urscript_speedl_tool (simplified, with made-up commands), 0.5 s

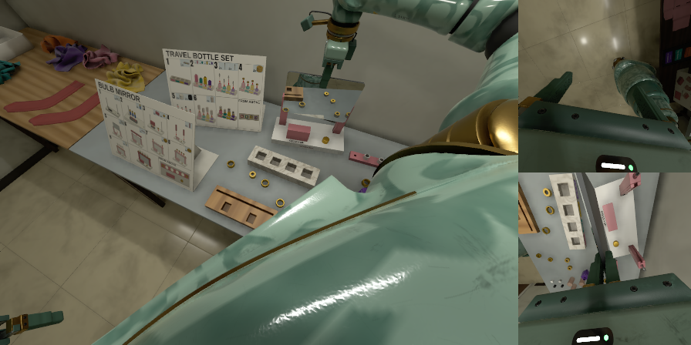R 193 343 508, 0 100 -1, 26 1 97, 6. L -461 471 -102, 0 100 1, 82 -1 57, 110. Base. Head -35 60. Camera 658, 0 87 50, 100 0 0

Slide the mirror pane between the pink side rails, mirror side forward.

right: speedl(in_tool([-0.015, 0.173, -0.005, 0.00, -0.01, -0.06]), a=5)
right: rq_move(255)
left: speedl(in_tool([0.000, 0.000, 0.000, 0.00, 0.00, 0.00]), a=5)
left: rq_move(0)
set_base([0.000, 0.000, 0.000])
set_head([0.00, 0.00])
